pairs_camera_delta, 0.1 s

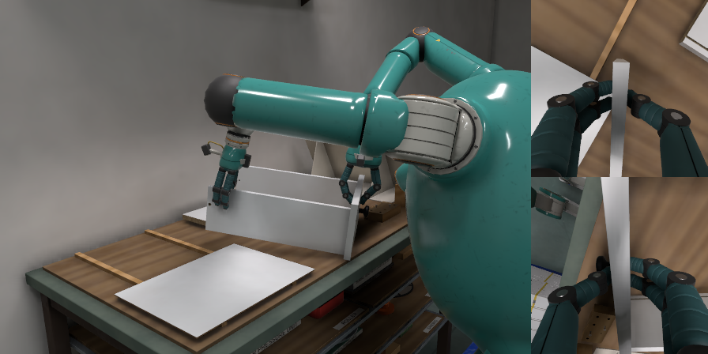R 242 56 1259, -8 96 26, -97 -14 22, 9, tips 0 -11 144, 12 15 146, -12 15 146. L -105 59 1218, -23 93 29, 25 -23 94, 5, tips 0 11 145, 12 -12 145, -12 -12 147. Base. Camera 480, -3 -97 -24

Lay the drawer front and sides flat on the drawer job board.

R: position x=-1 y=-6 z=+23 rotation rx=-0.2 ry=-7.3 rz=-1.8 grip=-9 thumb thumb_x=+0 thumb_y=+30 thumb_z=-20 index index_x=+0 index_y=-24 index_z=-11 middle middle_x=+0 middle_y=-24 middle_z=-12 | L: position x=+12 y=+4 z=-20 rotation rx=-0.6 ry=-6.7 rz=-4.2 grip=-5 thumb thumb_x=+0 thumb_y=-30 thumb_z=-19 index index_x=+0 index_y=+23 index_z=-11 middle middle_x=+0 middle_y=+28 middle_z=-16 | base forward=+0 left=+0 turn_left=+0.0
